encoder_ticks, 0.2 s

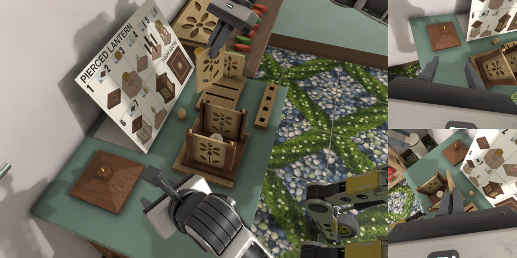R joints 92 34 -72 74 -79 70 -21, 598 -93 298, 33 58 -74, 87 -49 0, 5. L joints 48 38 -19 91 -121 81 -9, 602 258 209, 62 -37 -70, -51 -86 0, 58. Torso joints 367. Base. Camera 451 463 746, 20 -56 -80, -95 -31 -2
3099,2436,1232,2893,1148,2841,1812,5,2599,2478,1832,3085,671,2967,1943,58,367,0,0,2048

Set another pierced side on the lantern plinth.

3097,2358,1249,2795,1192,2883,1689,0,2599,2478,1833,3085,671,2967,1942,58,367,0,0,2048
